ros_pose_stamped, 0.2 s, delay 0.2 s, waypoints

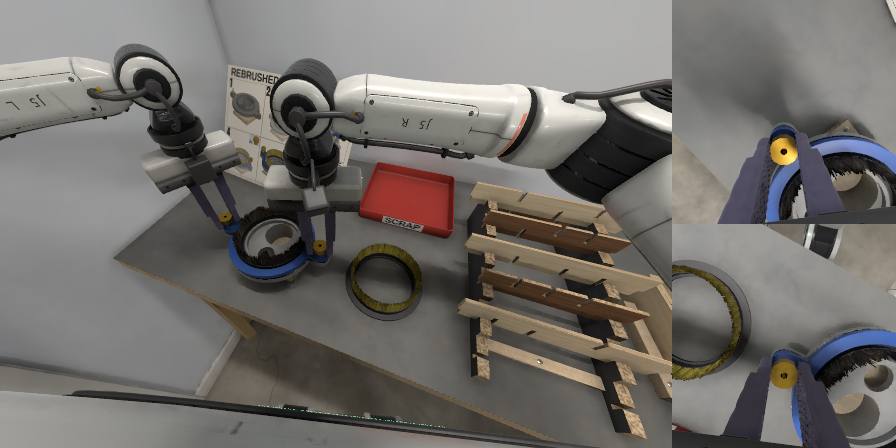R 391 58 97, 0 0 -100, -6 100 0, 25. L 445 267 96, 0 0 -100, 70 -71 0, 25. Base. Head 5 49. Camera 147 7 446, 65 6 -76, 9 -100 0
right_pose: {position: {x: 0.3905, y: 0.0585, z: 0.0971}, orientation: {x: 0.029, y: -1.000, z: 0.000, w: 0.001}}
right_gripper: {position: 0.0251}
left_pose: {position: {x: 0.4454, y: 0.2665, z: 0.0962}, orientation: {x: 0.925, y: 0.381, z: -0.001, w: 0.000}}
left_gripper: {position: 0.0251}
base: {forward: 0.0000, left: 0.0000, turn_left: 0.000}
head: {pan: 0.089, tilt: 0.856}

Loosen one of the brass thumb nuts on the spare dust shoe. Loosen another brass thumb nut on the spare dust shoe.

right_pose: {position: {x: 0.3906, y: 0.0588, z: 0.0967}, orientation: {x: 0.452, y: -0.892, z: 0.001, w: 0.001}}
right_gripper: {position: 0.0002}
left_pose: {position: {x: 0.4466, y: 0.2676, z: 0.0953}, orientation: {x: 0.673, y: 0.740, z: 0.000, w: 0.001}}
left_gripper: {position: 0.0004}
base: {forward: 0.0000, left: 0.0000, turn_left: 0.001}
head: {pan: 0.087, tilt: 0.856}
